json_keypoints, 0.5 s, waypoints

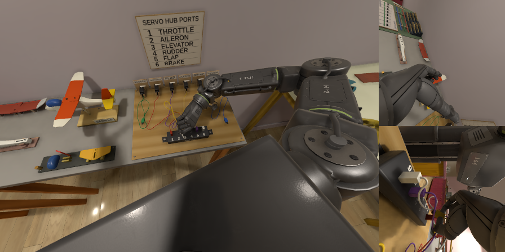R 343 -90 63, 23 74 -63, -85 47 24, 3, tips 14 28 91, 15 49 92, 5 38 53, -9 36 47, -18 35 43. L 461 211 361, 68 -69 -25, -56 -71 43, 81, tips 13 10 103, 18 -89 104, 3 -89 105, -11 -90 102, -24 -88 86. Base. Head -26 60. Camera 112 -28 489, 44 -21 -87, -43 -90 0
{"right": {"points": [315.3, -178.8, 139.1, 352.8, -95.7, 60.1, 333.1, -84.8, 65.7], "thumb": [14.2, 27.5, 91.0], "index": [15.1, 48.9, 92.1], "middle": [5.5, 37.9, 52.8], "ring": [-8.6, 36.2, 46.9], "little": [-18.2, 35.0, 42.8]}, "left": {"points": [379.5, 293.6, 391.4, 432.7, 175.2, 382.9, 488.9, 246.3, 339.3], "thumb": [12.6, 10.3, 103.3], "index": [17.8, -89.0, 104.3], "middle": [3.3, -89.5, 105.3], "ring": [-10.6, -90.1, 102.1], "little": [-23.7, -87.9, 85.7]}, "base": [0.0, 0.0, 0.000], "head": [-0.446, 1.053]}

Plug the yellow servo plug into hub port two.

{"right": {"points": [312.5, -185.1, 101.7, 347.3, -82.8, 48.5, 328.0, -77.6, 49.7], "thumb": [15.0, 36.1, 87.4], "index": [16.7, 41.0, 87.6], "middle": [5.5, 37.9, 52.7], "ring": [-8.9, 35.7, 46.5], "little": [-17.7, 34.2, 43.4]}, "left": {"points": [379.6, 293.5, 391.2, 432.8, 175.1, 382.8, 489.0, 246.2, 339.2]}, "base": [0.1, -0.1, 0.000], "head": [-0.445, 1.051]}
